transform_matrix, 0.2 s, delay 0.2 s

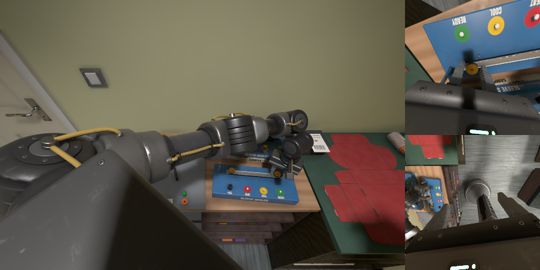R 370 -290 1365, 0 0 -100, -61 -79 0, 110. L 602 41 926, 0 0 -100, -16 99 0, 35. Head 40 49. Camera 111 50 1603, 51 42 -75, 64 -77 0
right matrix: 0.794 -0.608 0.000 0.370 -0.608 -0.794 -0.001 -0.290 0.000 0.000 -1.000 1.365; gripper: 0.110
left matrix: -0.987 -0.162 0.003 0.602 -0.162 0.987 0.003 0.041 -0.003 0.002 -1.000 0.926; gripper: 0.035
head: 0.691 0.851

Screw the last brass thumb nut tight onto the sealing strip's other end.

left matrix: -0.987 -0.160 0.002 0.602 -0.160 0.987 0.003 0.040 -0.002 0.002 -1.000 0.926; gripper: 0.022
